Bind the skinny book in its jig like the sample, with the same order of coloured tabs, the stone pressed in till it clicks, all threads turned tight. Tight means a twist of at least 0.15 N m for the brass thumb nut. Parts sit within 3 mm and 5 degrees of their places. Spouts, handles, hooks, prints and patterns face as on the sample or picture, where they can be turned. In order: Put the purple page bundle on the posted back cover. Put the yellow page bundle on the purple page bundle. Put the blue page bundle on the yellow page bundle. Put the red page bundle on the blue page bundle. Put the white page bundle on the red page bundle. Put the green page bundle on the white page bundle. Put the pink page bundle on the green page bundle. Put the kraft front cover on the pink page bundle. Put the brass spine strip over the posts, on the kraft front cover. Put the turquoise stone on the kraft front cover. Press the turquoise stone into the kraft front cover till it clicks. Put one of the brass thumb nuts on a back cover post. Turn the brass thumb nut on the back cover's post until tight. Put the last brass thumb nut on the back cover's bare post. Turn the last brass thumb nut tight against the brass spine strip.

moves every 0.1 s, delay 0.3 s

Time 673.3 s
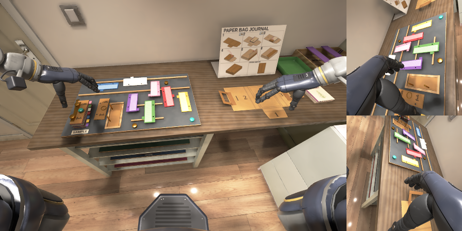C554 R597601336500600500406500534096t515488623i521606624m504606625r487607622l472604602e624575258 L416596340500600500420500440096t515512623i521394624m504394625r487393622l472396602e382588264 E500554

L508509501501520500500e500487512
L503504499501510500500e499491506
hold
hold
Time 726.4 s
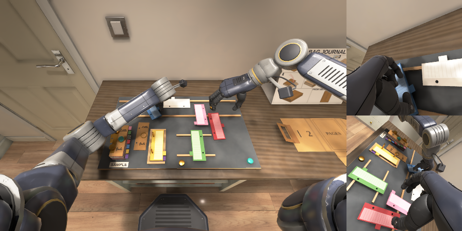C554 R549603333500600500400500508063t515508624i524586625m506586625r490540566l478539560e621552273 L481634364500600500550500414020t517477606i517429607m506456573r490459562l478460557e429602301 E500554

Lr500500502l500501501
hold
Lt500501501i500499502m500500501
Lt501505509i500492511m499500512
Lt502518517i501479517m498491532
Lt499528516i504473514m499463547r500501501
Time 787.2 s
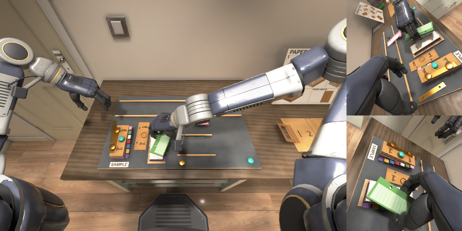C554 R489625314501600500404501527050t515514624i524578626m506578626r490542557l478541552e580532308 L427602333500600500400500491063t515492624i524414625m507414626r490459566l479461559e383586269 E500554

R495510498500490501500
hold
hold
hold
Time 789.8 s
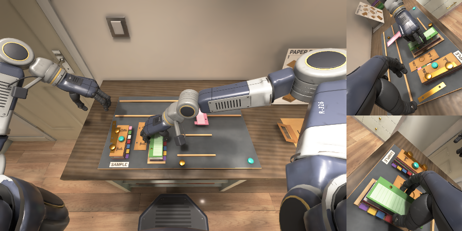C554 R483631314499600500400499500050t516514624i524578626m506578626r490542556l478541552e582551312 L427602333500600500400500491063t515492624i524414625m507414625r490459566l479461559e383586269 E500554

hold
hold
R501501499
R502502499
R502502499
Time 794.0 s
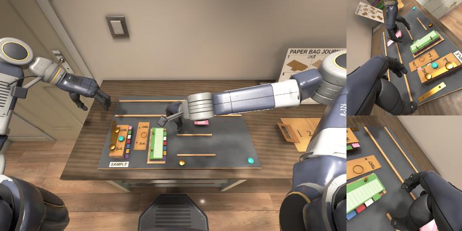C554 R503624331499600495464504593065t516507624i524587626m506587626r490540566l479539559e590548308 L427602333500600500400500491063t515492624i524414625m507414626r490459566l479461559e383585269 E500554

R526500521498544496500e479505510
R526500520498544496500e479502509
R526500520498544496500e479501508
R526500521498544496500e480504507
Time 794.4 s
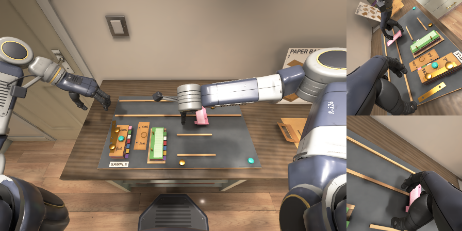C554 R515624341499600493529507595065t516507624i524587626m506587626r490540566l479539559e584550311 L427602333500600500400500491063t515492624i524414625m507414626r490459566l479461559e383585269 E500554

R526499521498544495500e479506507
R526500521498544495500e478508507
R524509519498540495500e477507506
R521521516499533496500e477514506
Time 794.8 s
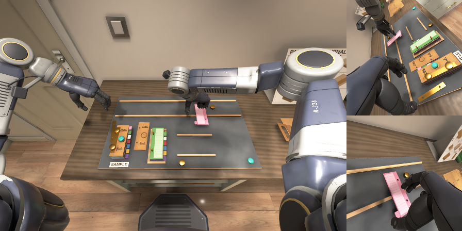C554 R526624350499600490582506556065t516507624i524587626m506587626r490540566l479539559e576551314 L427602333500600500400500491063t515492624i524414625m507414626r490459566l479461559e383586269 E500554

R514524510500522497500e483518504
R507522503500510499500e490516502
R502514500
R501506499
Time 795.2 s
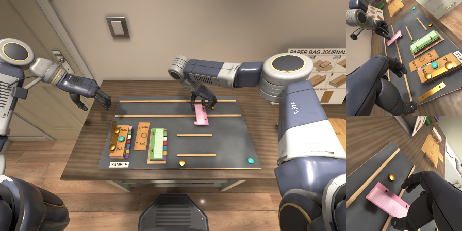C554 R535630358500599488600500504065t516507624i524587626m506587626r490540566l479539559e567556317 L427603333500600500400500491063t515492624i524414625m507414625r490459566l479461559e383586269 E500554

hold
hold
R501505500
R501510501
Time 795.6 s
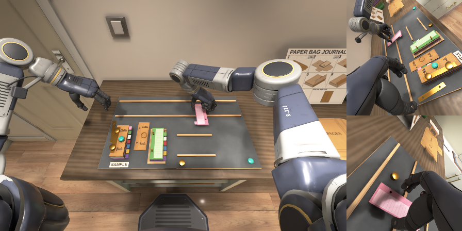C554 R536635358500599488600500499065t516507624i524587626m506587626r490540566l479539559e565560317 L427602333500600500400500491063t515492624i524414625m507414625r490459566l479461559e383586269 E500554

R500512500
R501511498
R501507498
hold
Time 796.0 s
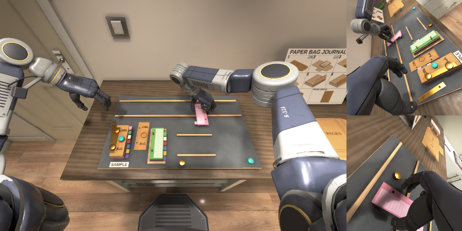C554 R536639359500599488600500500065t516507624i524587626m506587626r490540566l479539559e564562317 L427602333500600500400500491063t515492624i524414625m507414626r490459566l479461559e383586269 E500554

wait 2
Rt499509500i500493499m500492499
Rt499513500i500490499m500488499
Rt500512500i500488500m500488500
Rt500502500i500499500m500499500r500500499
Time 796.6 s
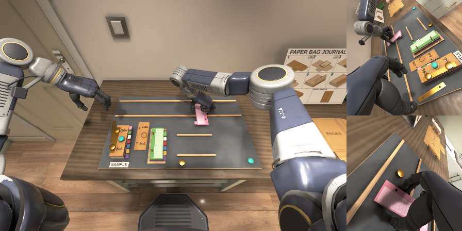C554 R536641359500599488600500500065t516507624i524587626m506587626r490540566l479539559e564564317 L427602333500600500400500491063t515492624i524414625m507414625r490459566l479461559e383586269 E500554

Rt501506499i499499500m500499499r500500497l500500498
Rt501508499
Rt501509499i499496500m500496499r500500497l501500497
R501499499m500495499r500500497
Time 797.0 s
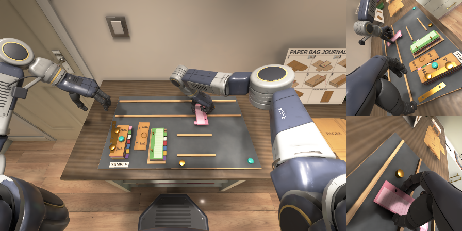C554 R536641359500599488600500500050t515513625i524579626m506579626r490540566l479539559e564563317 L427602333500600500400500491063t515492624i524414625m507414626r490459566l479461559e383586269 E500554

R501495499t500507499r500500497l501501498
R501490498r500500497l500500498
R501482498r500500497l500500498
R501474499e501485501
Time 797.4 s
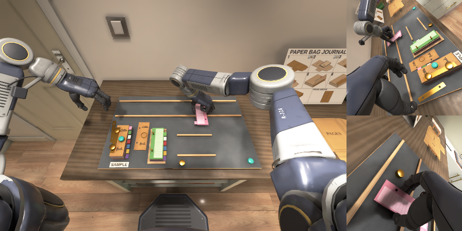C554 R536641359500599488600500500050t515515624i523580625m506580625r490540562l479540556e564563317 L427602333500600500400500491063t515492624i524414625m507414626r490459566l479461559e383586269 E500554

R498469496500495500500r500501498l500501498e504478499
R493467491500486501500
R487474485501476503500
R482488481501468504500i500496500r500501499l500501499
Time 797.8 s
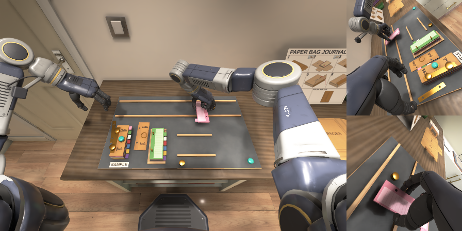C554 R536632359500599488600500500050t515515624i523579625m506579625r490540559l479540554e566557317 L427602333500600500400500491063t515492624i524414625m507414625r490459566l479461559e383586269 E500554

R480498479501463504500e515487495
R479500478501462504500e514488495
R479500478501462504500r499501499e513491495
R478500478501462504500e515491494
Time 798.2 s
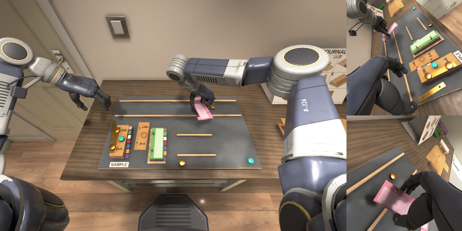C554 R530623353500599489595503532050t515515624i523579626m506579625r490541558l478541552e571550315 L427602333500600500400500491063t515492624i524414625m507414626r490459566l479461559e383586269 E500554

R479500478501462504500e514494494
R479499478501462504500e514496494 L501499499
R479499478501462504500e515495493
R479500478502462503500e515496493
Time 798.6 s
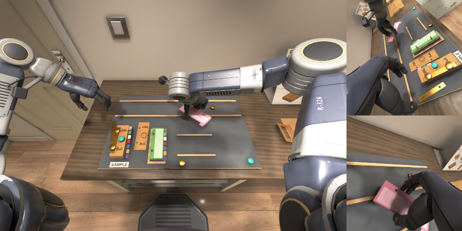C554 R519624343501600492555507583050t515515624i524579626m506579625r490542557l478542552e578545313 L427602333500600500400500491063t515492624i524414625m507414625r490459566l479461559e383586269 E500554

R479500478502462503500e515498493
R479499478501462503500e514498493
R479499478501462502500e512498494
R479500478501462502500e509498495
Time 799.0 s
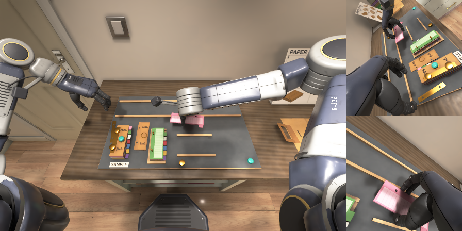C554 R510624334501600494500506600050t515515624i524579626m506579625r490542557l478542552e584543310 L427602333500600500400500491063t515492624i524414625m507414625r490459566l479461559e383586269 E500554

R479500479501462502500e505496496
R479500479501462502500e502491497
R479499479501462502500e495488499
R480499479501463502500e488485501
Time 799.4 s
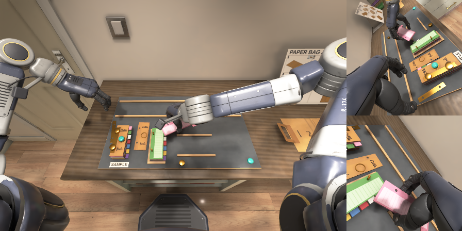C554 R501624326501600496451504587050t515515624i524579626m506579625r490542557l478542552e587543308 L427603333500600500400500491063t515492624i524414625m507414625r490459566l479461559e383586269 E500554

R480500480501465501500
R481500482502467501500
R483501483502469501500e497523508
R488507486501477501500e502539509
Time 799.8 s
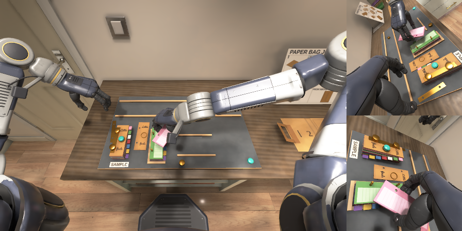C554 R491624316501600498409502541050t515515624i524579626m506579625r490542557l478542552e583536308 L427602333500600500400500491063t515492624i524414625m507414626r490459566l479461559e383586269 E500554

R494511491500486501500
R498507495500493500500
Rt499508500
hold
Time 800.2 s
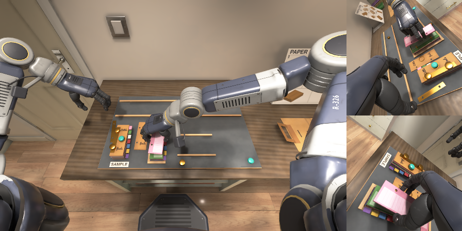C554 R484625311500600500400500506050t515515624i524579626m506579625r490542557l478542552e582544311 L427602333500600500400500491063t515492624i524414625m507414626r490459566l479461559e383586269 E500554

R501500499
hold
hold
R502500500
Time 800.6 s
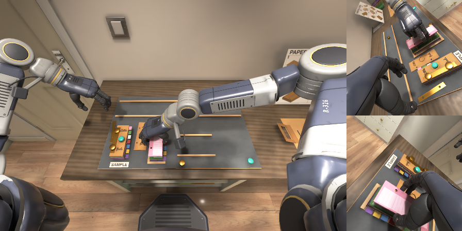C554 R483628310500600500400500499050t514515624i524579626m506579625r490542557l478542552e582548312 L427603333500600500400500491063t515492624i524414625m507414625r490459566l479461559e383586269 E500554

hold
hold
hold
R500501499t501508499m499496500
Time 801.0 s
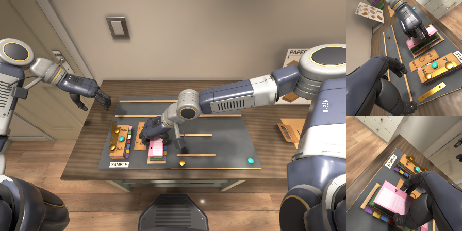C554 R484628310500600500400500499050t514515625i524579626m506579625r490542557l478542552e582548312 L427603333500600500400500491063t515492624i524414625m507414625r490459566l479461559e383586269 E500554

R500503499499501500500
R501504499498501499500
R501503498498501499500
R500502498
R500502499
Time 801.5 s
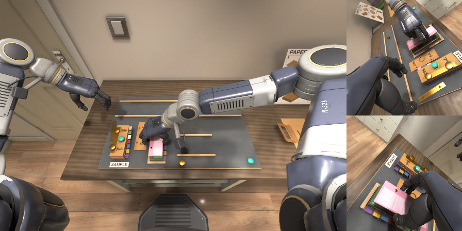C554 R484629310501600499400501500050t514515625i524579626m506579625r490542557l478542552e582549312 L427603333500600500400500491063t515492624i524414625m507414625r490459566l479461559e383586269 E500554

R501502499
R501502499
hold
hold
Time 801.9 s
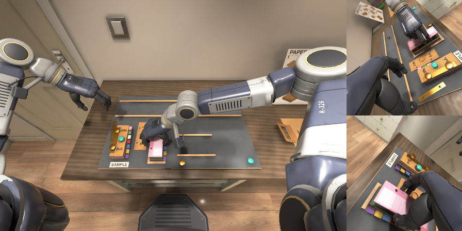C554 R483630310502600497400502501050t514515624i524579626m506579626r490542557l478542552e581550312 L427603333500600500400500491063t515492624i524414625m507414626r490459566l479461559e383586269 E500554

R501500499
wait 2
R501501498502499501500
R502502498503499502500
R502502498
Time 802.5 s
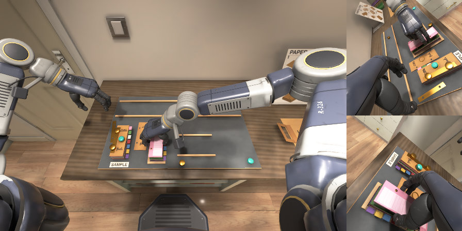C554 R483631310501600497400501501050t514515624i524579626m506579626r490542557l478542552e581550312 L427603333500600500400500491063t515492624i524414625m507414626r490459566l479461559e383586269 E500554

R501502498501500501500
R501502499
R501503499
R501505499
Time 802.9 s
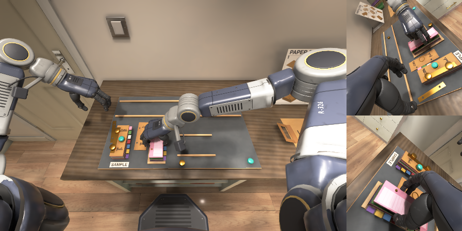C554 R484632310500600500400500500050t514515624i524579626m506579626r490542557l478542552e582551312 L427603333500600500400500491063t515492624i524414625m507414625r490459566l479461559e383586269 E500554

R500507499
hold
R501501499
hold
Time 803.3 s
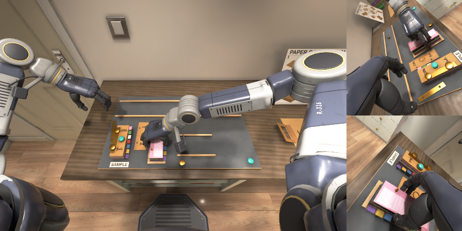C554 R484633310499600500400499500050t514515624i524579626m506579626r490542557l478542552e581552312 L427603333500600500400500491063t515492624i524414625m507414626r490459566l479461559e383586269 E500554

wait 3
R500499498
Rt502508499i500496499
hold
hold
